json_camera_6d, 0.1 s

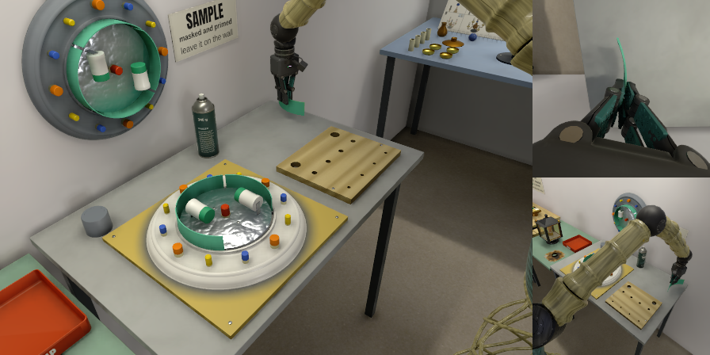R 63 -271 1433, 3 81 58, -84 34 -43, 4. Base. Camera 691, -3 -81 -59
{"arm": {"position": [0.063, -0.271, 1.433], "rotation": [0.549, 0.471, -0.691, -0.835, 0.342, -0.430], "gripper": 0.004}, "base": [0.000, 0.000, 0.000]}

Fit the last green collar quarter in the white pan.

{"arm": {"position": [0.059, -0.295, 1.385], "rotation": [0.647, 0.424, -0.634, -0.761, 0.398, -0.512], "gripper": 0.000}, "base": [0.000, 0.000, 0.000]}
